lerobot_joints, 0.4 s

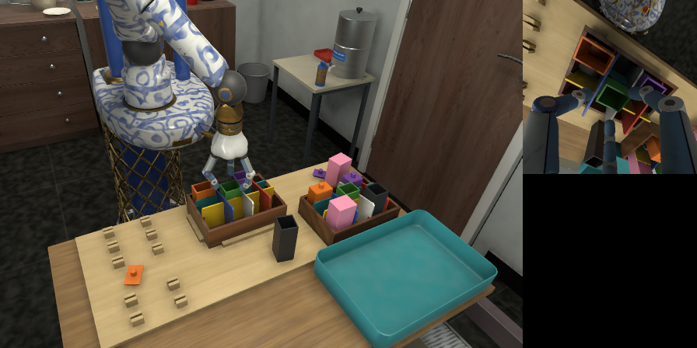R joints 29 40 50 117 -46 44 -41, 462 78 144, 1 0 -100, -1 100 0, 60, tips 0 -37 146, 33 19 147, -34 19 146. Torso joints 585. Base. Camera 1154 -259 758, -67 42 -61, 49 87 6
{"j1.pos": 29.4, "j2.pos": 40.1, "j3.pos": 50.5, "j4.pos": 117.0, "j5.pos": -45.8, "j6.pos": 44.0, "j7.pos": -41.1, "grip.pos": 43, "thumb_x.pos": 0.0, "thumb_y.pos": -36.9, "thumb_z.pos": 146.3, "index_x.pos": 33.5, "index_y.pos": 19.2, "index_z.pos": 146.6, "middle_x.pos": -34.0, "middle_y.pos": 19.4, "middle_z.pos": 146.2, "t1.pos": 585.3, "forward.pos": 0.0, "left.pos": 0.0, "turn_left.pos": 0.0}

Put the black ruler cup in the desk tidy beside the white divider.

{"j1.pos": 29.4, "j2.pos": 28.3, "j3.pos": 48.8, "j4.pos": 122.2, "j5.pos": -53.4, "j6.pos": 25.9, "j7.pos": -27.7, "grip.pos": 48, "thumb_x.pos": 0.0, "thumb_y.pos": -41.6, "thumb_z.pos": 146.7, "index_x.pos": 37.5, "index_y.pos": 21.5, "index_z.pos": 146.5, "middle_x.pos": -38.0, "middle_y.pos": 21.6, "middle_z.pos": 146.1, "t1.pos": 585.1, "forward.pos": -0.1, "left.pos": 0.1, "turn_left.pos": 0.0}
